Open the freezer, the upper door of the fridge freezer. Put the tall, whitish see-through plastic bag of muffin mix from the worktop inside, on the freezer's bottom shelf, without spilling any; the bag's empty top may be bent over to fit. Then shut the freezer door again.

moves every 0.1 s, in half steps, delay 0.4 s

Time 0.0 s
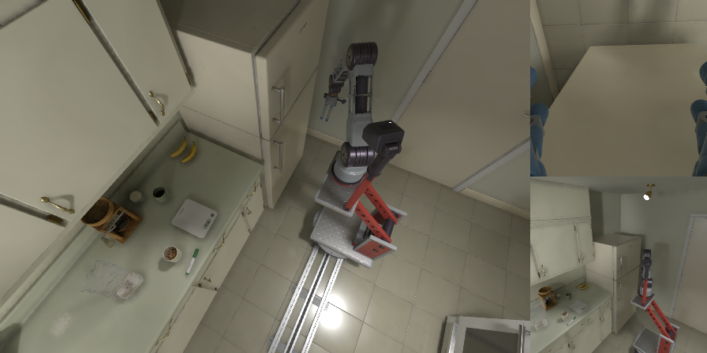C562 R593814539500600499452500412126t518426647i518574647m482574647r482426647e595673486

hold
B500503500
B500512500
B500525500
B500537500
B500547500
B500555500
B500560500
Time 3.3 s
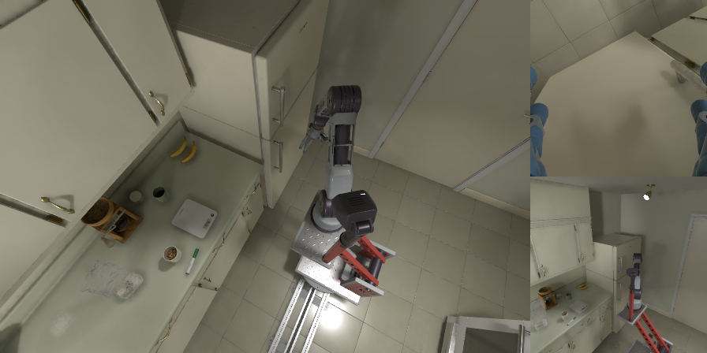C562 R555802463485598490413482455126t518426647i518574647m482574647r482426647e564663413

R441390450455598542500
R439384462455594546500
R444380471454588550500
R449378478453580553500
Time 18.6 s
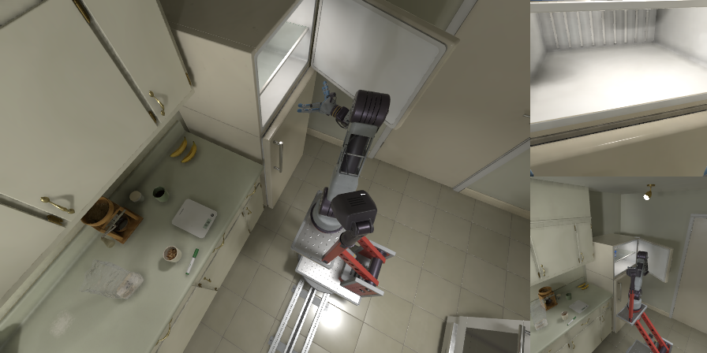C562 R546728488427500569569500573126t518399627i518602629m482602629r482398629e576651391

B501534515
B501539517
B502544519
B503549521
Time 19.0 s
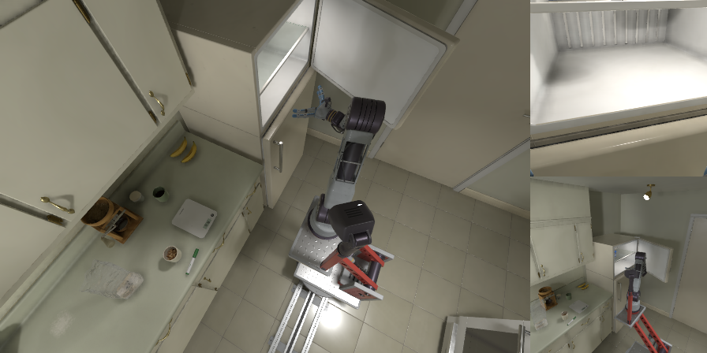C562 R536728477425500566566500575126t518399627i518602629m482602629r482398629e570651382

B503553522
B505556524
B507559526
B508563527
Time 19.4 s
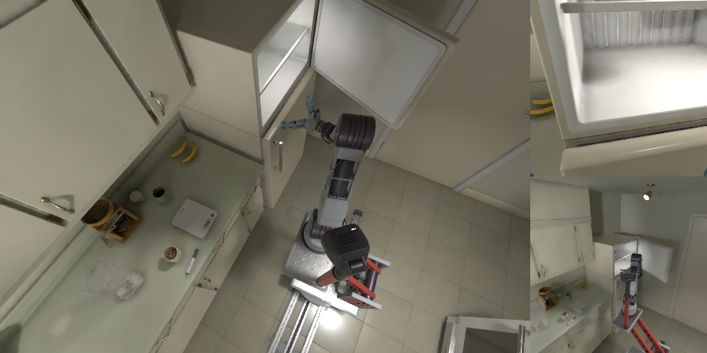C562 R518729457422500562562500578126t518399627i518602629m482602629r482398629e557652364

B509566527
B511568529
B513570530
B515571530
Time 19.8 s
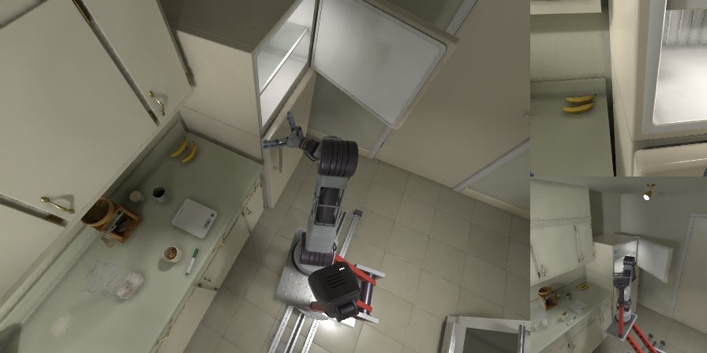C562 R494728429417500556556500583126t518399627i518602629m482602629r482398629e540651339

B517571530
B518572531
R500500500 B520572531
B522571531
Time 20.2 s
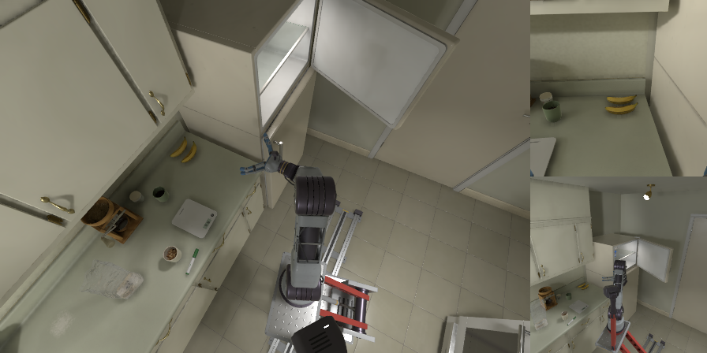C562 R470728398413500549549500587126t518399627i518602629m482602629r482398629e525652316

B523569531
B525568530
B526566529
B526563529
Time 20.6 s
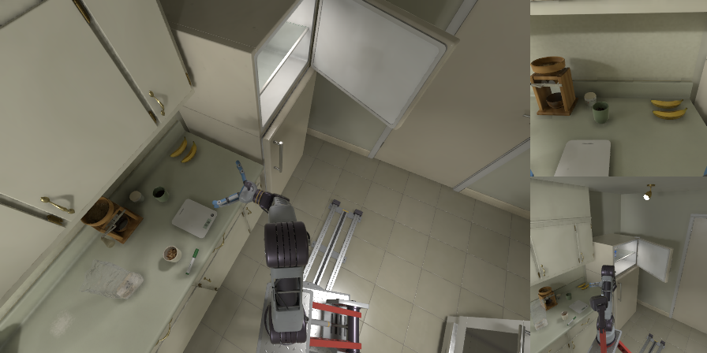C562 R438729356408500540540500592126t518399627i518602629m482602629r482398629e500652276

B526560528
B526556527
B526553525
B526549523
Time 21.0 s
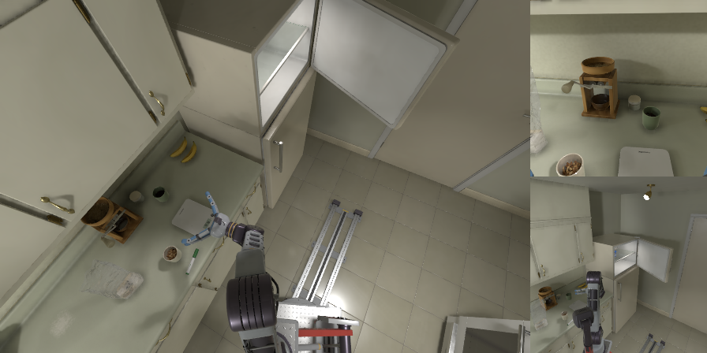C562 R415728323405500533533500595126t518399627i518602629m482602629r482398629e485652252

B525545522
B523541520
B521537518
B519532516
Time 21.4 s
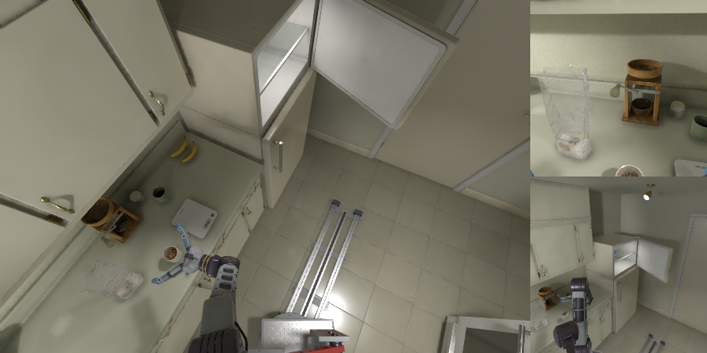C562 R393728290403500525525500597126t518399627i518602629m482602629r482398629e468652224

B518528514
B515523512
B512519510
B509514508
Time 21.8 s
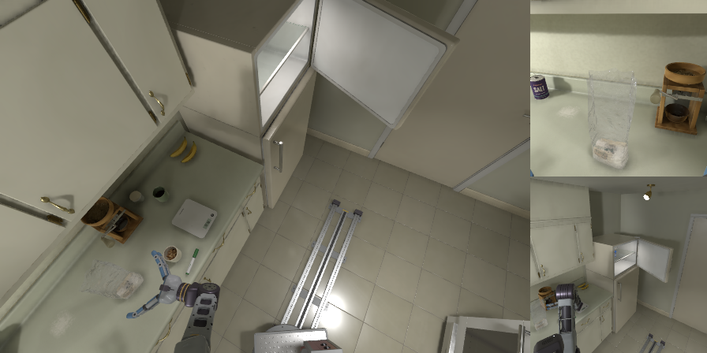C562 R375728263402500519519500598126t518399627i518602629m482602629r482398629e453651198

B507510505
hold
hold
hold
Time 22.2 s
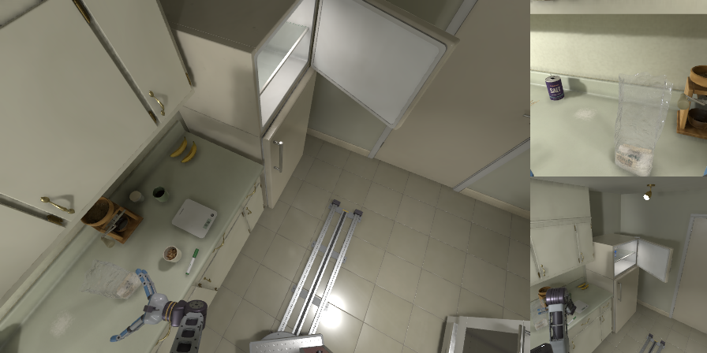C562 R368728251401500516516500599126t518399627i518602629m482602629r482398629e448651189

hold
hold
R496520499500506498500t500502501i500498501m500498501r500502501
R492544501499512496500t500505505i500494504m500494504r500506504
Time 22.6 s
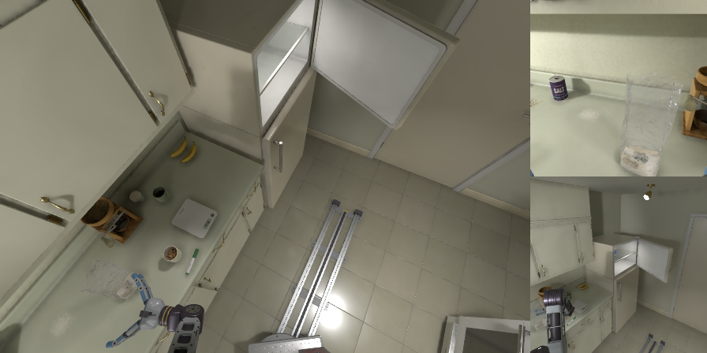C562 R366729248401500515515500599126t518399627i518602629m482602629r482398629e446652186

R488572502497518495500t500508507i500491505m500490505r500509505
R485590504497524493500t500510509i500489507m500489507r500511507
R481604503497528491500t500507505i500495503m500495503r500505503
R482606501497528491500t500505503i500495503m500495503r500505503
R484610502497524493500t500501501m500498501
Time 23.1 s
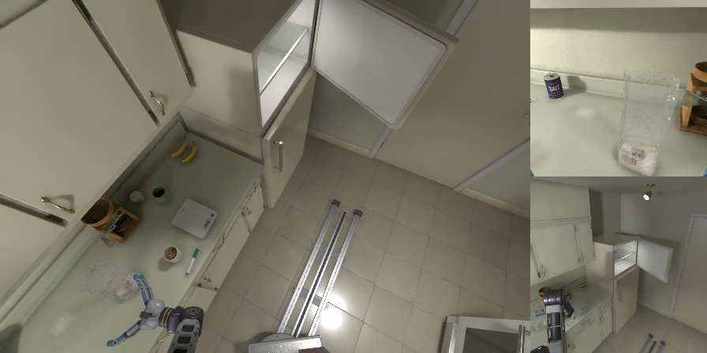C562 R365735249402502521521500598126t518403630i518598631m482598631r482402631e443654190

R486610502499520496500t500504502i500492504m500493504r500508504
R485610504499514496500t500499500i500499501m500500501r500501501
R487610504499508496500t500503501i500497502m500497502r500504502
R490606502500504498500t500508504i500489505m500489505r500511505
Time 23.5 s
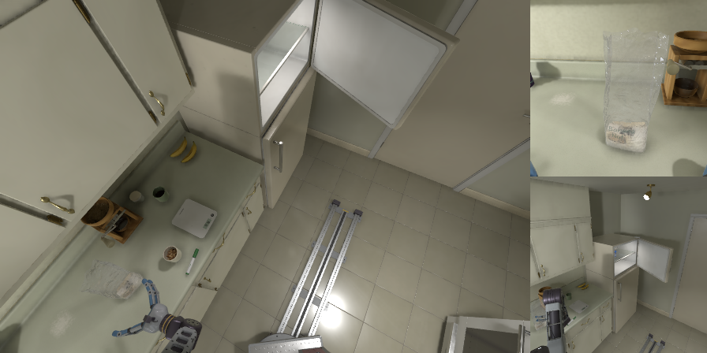C562 R361757249408508539540501592126t518412637i518590636m482590636r482410636e430664201

R492600501t500499500i500501500m500501500r500499500
R494580501i500504498r500495498
R496556501m500506497
R498528500t500499499
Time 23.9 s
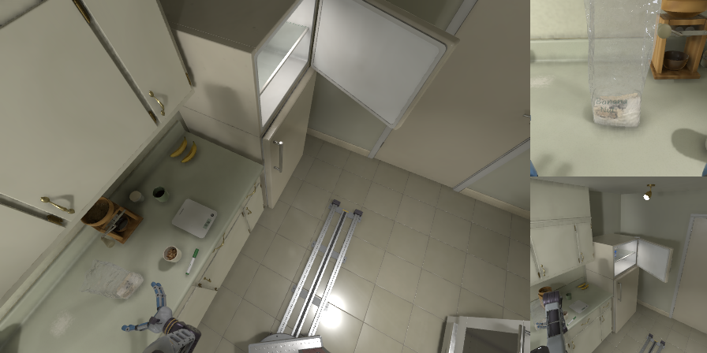C562 R359782250413511547548500588126t518414638i518586639m482587638r482415639e417683214

R500510500
hold
hold
R483506507500500502500t500502502i500499501m500498501r500502502
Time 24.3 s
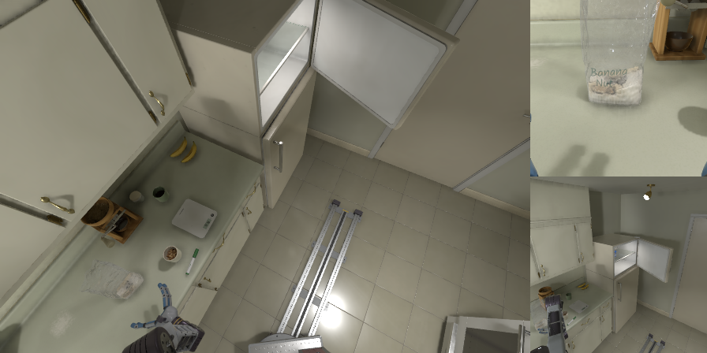C562 R358796251413510548548500588126t518412638i518587638m482587639r482413638e412695220

R463516517t500501501m500499501r500502501
R441530525501500504500t500507503i500490505m500490505r500511505
R426536531503500505500t500502502i500499501m500500501r500503502
R416538536503498505500t500501501i500499501m500499501
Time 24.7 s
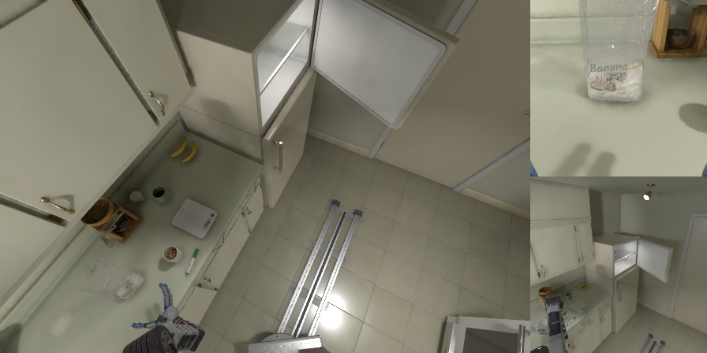C562 R356798251413510548548500588126t518413638i518588638m482587638r482412638e411697221

R413530539t500507504i500489505m500489505r500511505
R415522541502500502500t500500499i500500501m500499500r500499499
R421512540t500498499i500502499m500502499
R429506540r500493497
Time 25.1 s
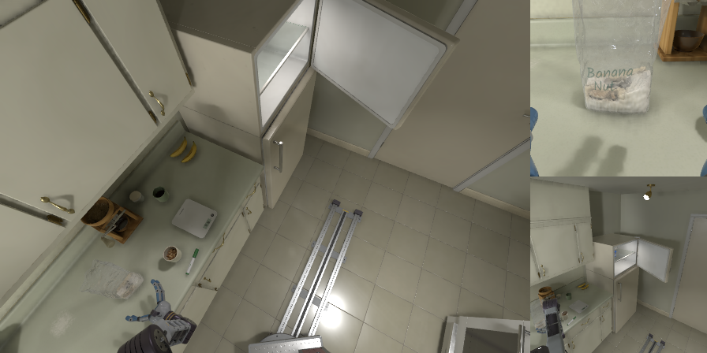C562 R341805257412506547547500588126t518416641i518584640m482584640r482417641e402706220

R436502535
R449502527
R466500521
R482500511
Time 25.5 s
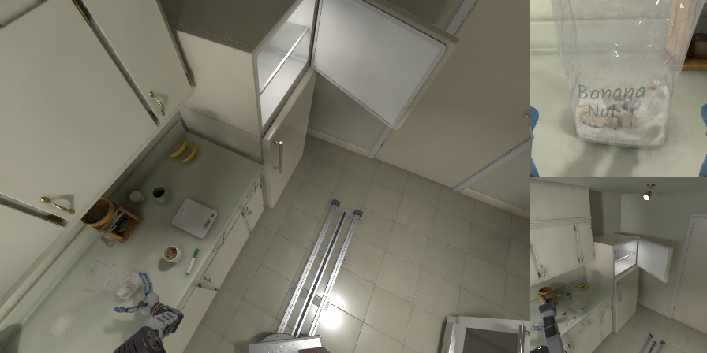C562 R325808265412505547547500588126t518417641i518583642m482582641r482418641e396713218

hold
hold
hold
hold
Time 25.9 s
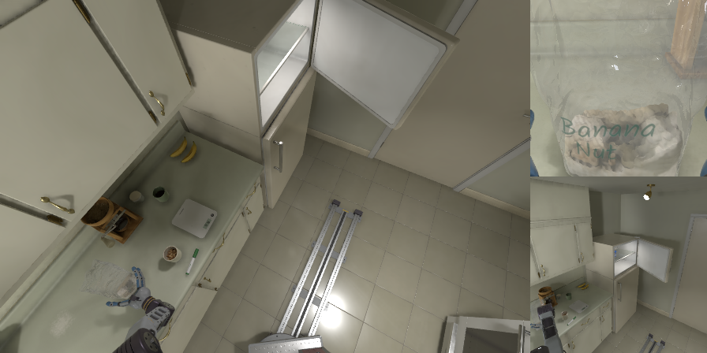C562 R316808271412505547547500588126t518416641i518584640m482584641r482416641e393716217

hold
hold
Rt500499500i500497503m500497503r500502502
Rt500512506i500486506m500487506r500513506
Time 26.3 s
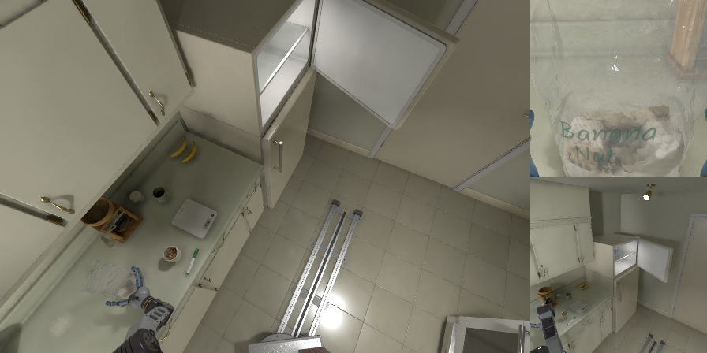C562 R315808271412505547547500588126t518416641i518584640m482584641r482416641e393716217

Rt500507504i500485507m500485507r500515507
Rt500518508i500484506m500484506r500516506
Rt500525509i500484505m500484505r500516505
Rt500525508i500484504m500484504r500516504
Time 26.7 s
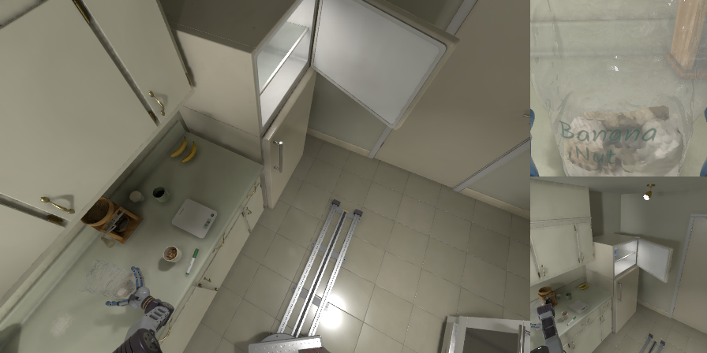C562 R315808271412505547547500588126t518415641i518583642m482583642r482417642e393716217

Rt500525505i500484503m500484503r500516503
Rt500526502i500484502m500484502r500516502
Rt500526500i500484501m500484501r500516501
Rt500520499i500484501m500484501r500516501
